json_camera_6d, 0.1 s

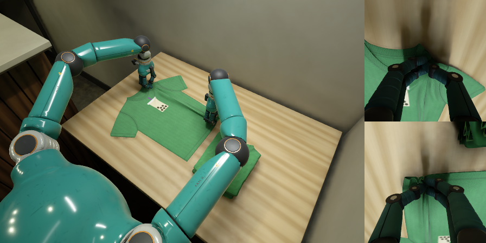R 134 -8 977, 1 62 78, -59 64 -50, 0, tips 0 -6 142, 12 7 145, -12 7 144. L -168 -183 1124, 2 62 78, 60 -63 49, 0, tips 0 2 141, 12 -4 144, -12 -1 143. Base. Camera 1578, -2 -62 -78
{"right": {"position": [0.134, -0.008, 0.977], "rotation": [0.806, 0.455, -0.378, -0.591, 0.636, -0.496], "gripper": 0.000, "thumb": [0.000, -0.006, 0.142], "index": [0.012, 0.007, 0.145], "middle": [-0.012, 0.007, 0.144]}, "left": {"position": [-0.168, -0.183, 1.124], "rotation": [-0.801, -0.462, 0.381, 0.599, -0.634, 0.489], "gripper": 0.000, "thumb": [0.000, 0.002, 0.141], "index": [0.012, -0.004, 0.144], "middle": [-0.012, -0.001, 0.143]}, "base": [0.000, 0.000, 0.000]}

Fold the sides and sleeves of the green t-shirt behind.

{"right": {"position": [0.134, -0.013, 0.971], "rotation": [0.806, 0.455, -0.377, -0.591, 0.636, -0.496], "gripper": 0.000, "thumb": [0.000, 0.014, 0.130], "index": [0.012, -0.010, 0.136], "middle": [-0.012, -0.010, 0.136]}, "left": {"position": [-0.168, -0.187, 1.118], "rotation": [-0.801, -0.462, 0.381, 0.598, -0.635, 0.489], "gripper": 0.000, "thumb": [0.000, -0.016, 0.130], "index": [0.012, 0.012, 0.136], "middle": [-0.012, 0.011, 0.136]}, "base": [0.000, 0.000, 0.000]}
